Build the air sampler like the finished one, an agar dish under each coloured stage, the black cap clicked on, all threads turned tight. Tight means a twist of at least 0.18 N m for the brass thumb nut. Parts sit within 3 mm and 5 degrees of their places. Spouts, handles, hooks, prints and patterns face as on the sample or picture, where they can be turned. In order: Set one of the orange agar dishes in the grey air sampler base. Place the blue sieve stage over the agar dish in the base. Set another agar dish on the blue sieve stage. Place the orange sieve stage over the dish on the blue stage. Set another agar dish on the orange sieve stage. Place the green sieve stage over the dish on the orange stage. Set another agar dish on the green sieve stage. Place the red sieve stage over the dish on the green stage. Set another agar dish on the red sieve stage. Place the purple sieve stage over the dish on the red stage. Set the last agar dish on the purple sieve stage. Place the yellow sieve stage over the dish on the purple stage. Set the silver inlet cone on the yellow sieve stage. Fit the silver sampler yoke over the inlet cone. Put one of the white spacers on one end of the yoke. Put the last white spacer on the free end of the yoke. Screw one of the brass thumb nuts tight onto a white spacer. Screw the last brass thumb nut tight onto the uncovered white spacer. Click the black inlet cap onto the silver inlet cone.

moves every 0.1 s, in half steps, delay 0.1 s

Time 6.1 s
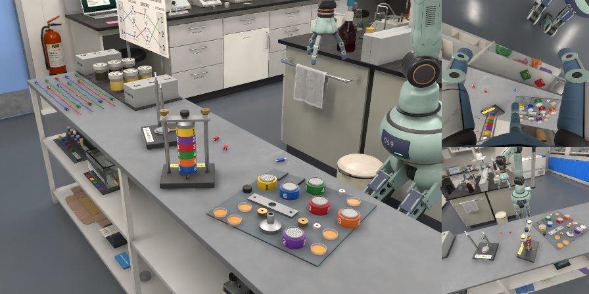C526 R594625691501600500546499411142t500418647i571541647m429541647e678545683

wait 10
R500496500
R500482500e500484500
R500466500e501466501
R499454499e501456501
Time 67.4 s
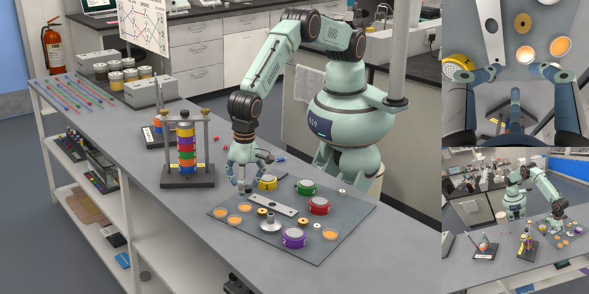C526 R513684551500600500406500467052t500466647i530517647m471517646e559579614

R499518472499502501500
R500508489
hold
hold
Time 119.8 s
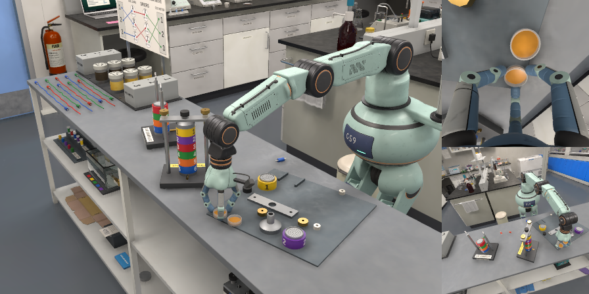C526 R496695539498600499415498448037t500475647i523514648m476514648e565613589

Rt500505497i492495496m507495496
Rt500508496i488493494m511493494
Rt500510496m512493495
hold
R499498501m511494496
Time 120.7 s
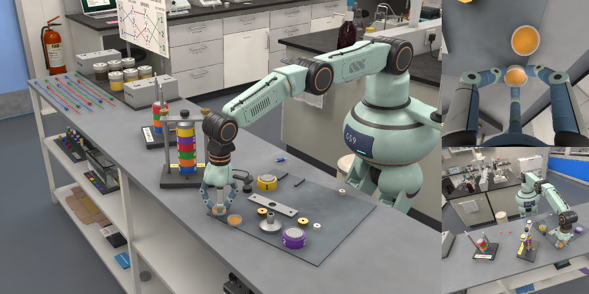C526 R495691540499600500416499446035t500476646i522513647m477513646e564608591

R482418538501488499500
R479412543501486499500
R478408548501486499500
R476410549500486500500
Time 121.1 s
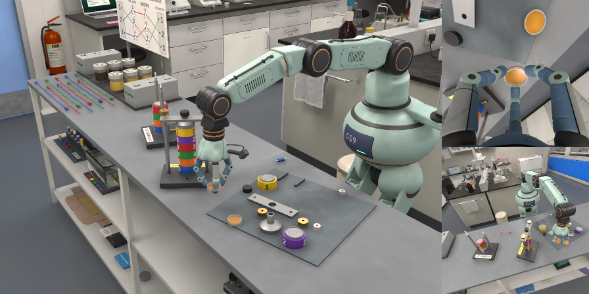C526 R491672549499600500421500438035t500476646i522513647m477513646e563594596

R477410552500484500500
R477412552501484499500
R475414553501484499500
R475416553500484500500
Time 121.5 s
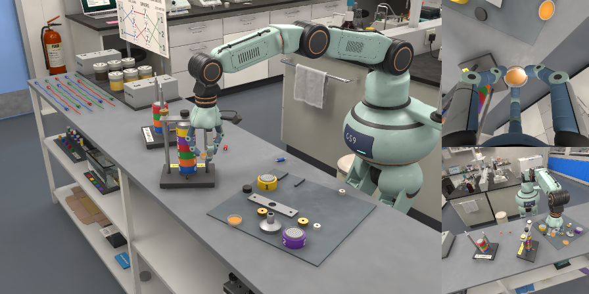C526 R486653560500600500429500429035t500476646i522513647m477513646e561586602

R474418558500484503500
R474418563500484503500
R476428570500482503500
R475440580500480503500
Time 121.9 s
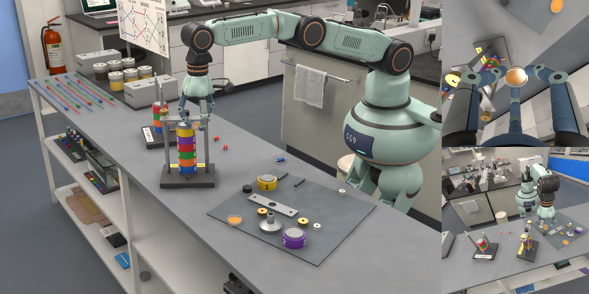C526 R480635573498600499439498421035t500476646i522513647m477513646e560580610

R475456589501480501500
R475468594503480500500
R476482600503480497500
R478490603503480497500
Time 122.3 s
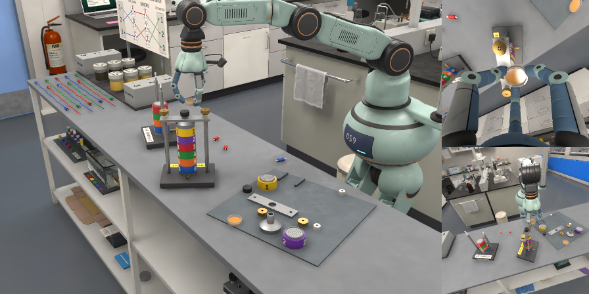C526 R475626593498600499452498412035t500476646i522513647m477513646e557577620

R478496603501480499500
R478496603501480501500
R480498601501482501500
R480498601501482501500
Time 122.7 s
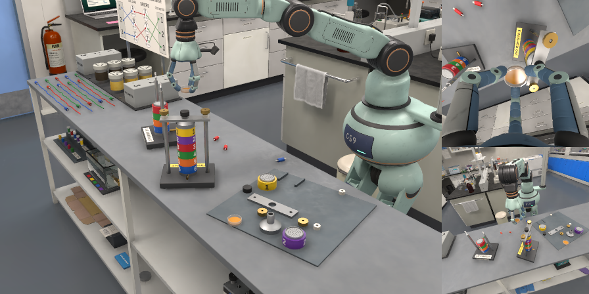C526 R470625616498600499466499406035t500476646i522513647m477513646e555576631

R482500593502486504500
R485502581502490504500
R488500563502494504500
R492502541
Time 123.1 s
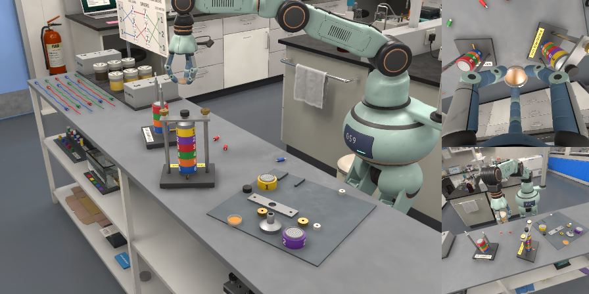C526 R466625635496600499475498403035t500476646i522513647m477513646e554576640

R495498520
R497500506501500501500
hold
hold
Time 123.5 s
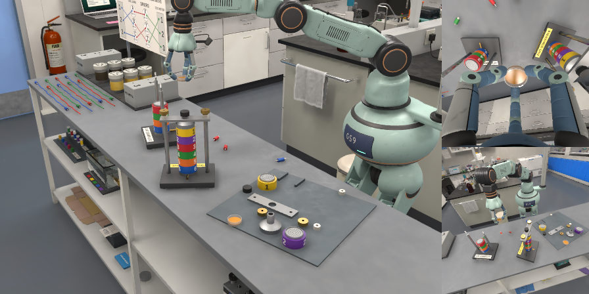C526 R465625639495600500476499403035t500476646i522513647m477513646e554576641

hold
B501497500
B501491500
R499500501 B502485500
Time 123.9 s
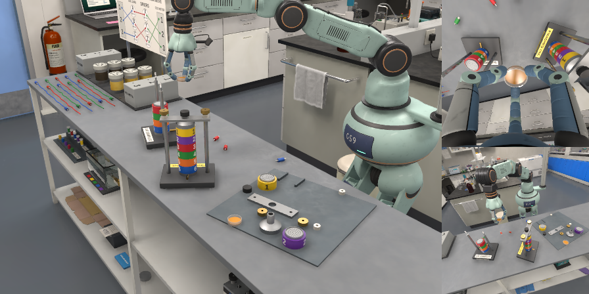C526 R465625639495600500476499403035t500476646i522513647m477513646e553576642

B503480500
B504475500
B504471499
B505468499
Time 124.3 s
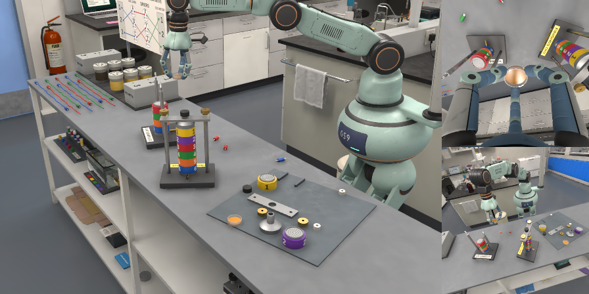C526 R459625647495600500476499403035t500476646i522513647m477513646e547575651

B505466500
B505465500
B505464500
B505466499
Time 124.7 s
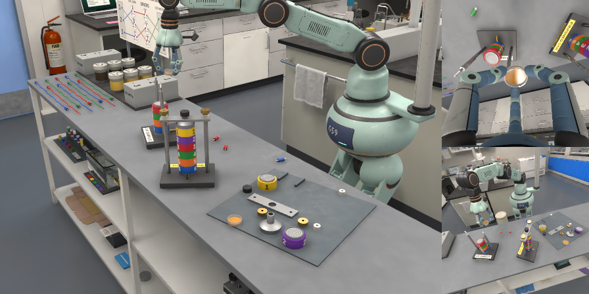C526 R450625660495600500475499403035t500476646i522513647m477513646e538575664

B505468499
B505471500
B504474500
B503480500
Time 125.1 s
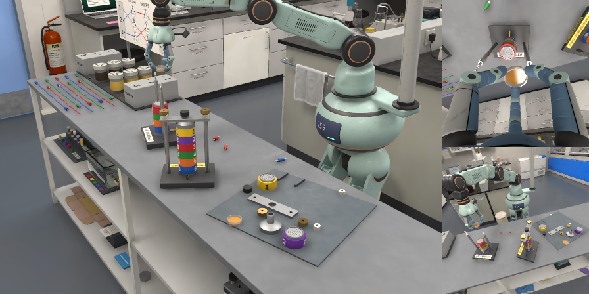C526 R442625671495600500475499403035t500476646i522513647m477513646e530575674

B502485500
B501491500
B501496500
hold
